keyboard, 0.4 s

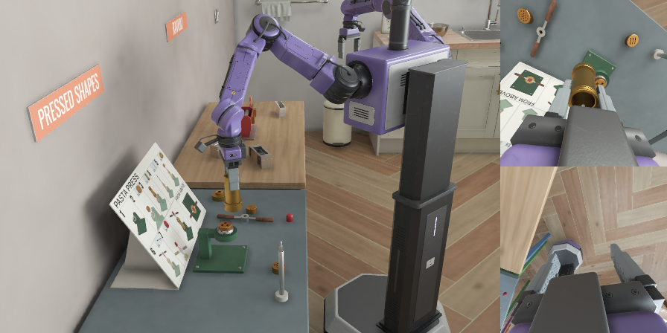R 449 495 2322, 0 100 0, 81 0 59, 94. L -80 640 1290, 0 100 0, 23 0 -97, 45. Base. Camera 873, -2 42 91, 100 4 0

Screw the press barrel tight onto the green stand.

L> a18 f10 s45 q3 x10
